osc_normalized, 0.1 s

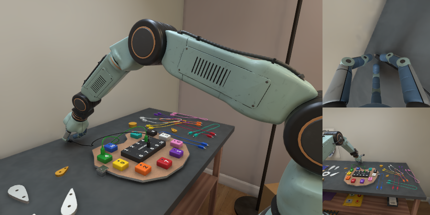R 772 -19 794, 66 -7 -75, -75 7 -66, 21, tips 0 -19 147, 16 9 146, -16 9 147. Base. Camera 32 391 1143, 53 -80 -27, -83 -56 3

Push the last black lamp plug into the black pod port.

[0.004, -0.001, -0.029, 0.000, 0.000, 0.000, 0.70, 0.000, 0.000, 0.000, 0.000, 0.000, 0.000, 0.000, 0.000, 0.000, 0.000, 0.000, 0.000]
